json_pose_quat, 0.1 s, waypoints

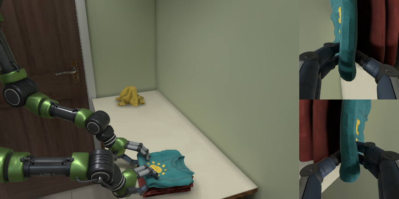R 571 -218 67, 88 30 -38, 36 13 93, 5, tips 0 -9 144, 12 13 146, -12 13 146. L 581 -103 68, 81 -45 -38, -33 19 -93, 4, tips 0 9 143, 12 -12 146, -12 -12 147. Base. Camera 371 -824 649, 28 87 -40, 95 -32 -2
{"right": {"position": [0.571, -0.218, 0.067], "rotation": [0.326, 0.482, 0.676, 0.453], "gripper": 0.005, "thumb": [0.000, -0.009, 0.144], "index": [0.012, 0.013, 0.146], "middle": [-0.012, 0.013, 0.146]}, "left": {"position": [0.581, -0.103, 0.068], "rotation": [0.282, -0.419, 0.717, -0.481], "gripper": 0.004, "thumb": [0.000, 0.009, 0.143], "index": [0.012, -0.012, 0.146], "middle": [-0.012, -0.012, 0.147]}, "base": [0.000, 0.000, 0.000]}

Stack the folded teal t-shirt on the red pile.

{"right": {"position": [0.571, -0.218, 0.068], "rotation": [0.329, 0.480, 0.673, 0.457], "gripper": 0.000, "thumb": [0.000, -0.005, 0.141], "index": [0.012, 0.007, 0.144], "middle": [-0.012, 0.007, 0.144]}, "left": {"position": [0.581, -0.103, 0.070], "rotation": [0.284, -0.417, 0.715, -0.484], "gripper": 0.000, "thumb": [0.000, 0.007, 0.142], "index": [0.012, -0.008, 0.144], "middle": [-0.012, -0.009, 0.145]}}
